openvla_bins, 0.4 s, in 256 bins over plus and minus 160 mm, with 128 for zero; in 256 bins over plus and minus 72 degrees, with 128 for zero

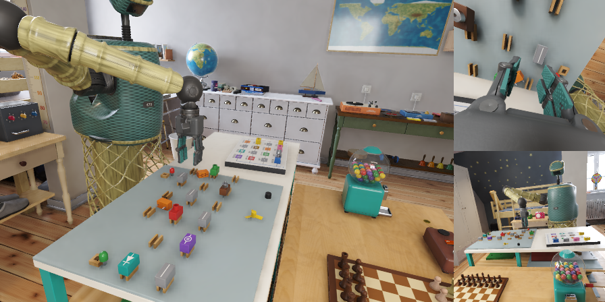R -127 22 918, -4 94 34, -95 -14 28, 44. Base. Camera 441, 5 -94 -34

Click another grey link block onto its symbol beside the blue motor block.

112 138 114 128 128 128 100 128 128 128
